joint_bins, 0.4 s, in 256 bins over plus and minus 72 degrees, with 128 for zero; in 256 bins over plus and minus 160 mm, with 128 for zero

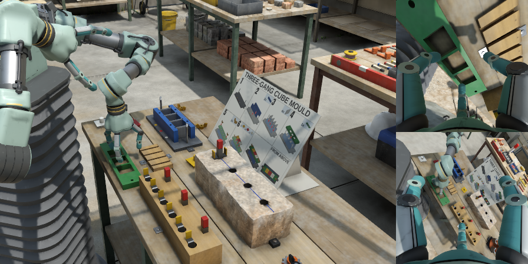R joints 69 35 -20 136 -114 110 -107, 358 -69 466, 19 79 -58, 97 -23 2, 142, tips 0 -82 147, 71 41 147, -71 41 147. L joints 65 37 -97 131 -158 109 101, 335 146 61, 6 5 -100, 76 64 7, 90, tips 0 53 147, 46 -26 146, -46 -27 146. Torso joints 455. Base. Camera 882 -1011 831, -21 85 -49, 97 24 0

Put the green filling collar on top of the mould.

128 128 128 128 128 128 128 255 128 128 128 128 128 128 128 128 128 127 128 128 127 127 127 128 163 128 128 128 128 128 128 128 128 128 128 128 128 128
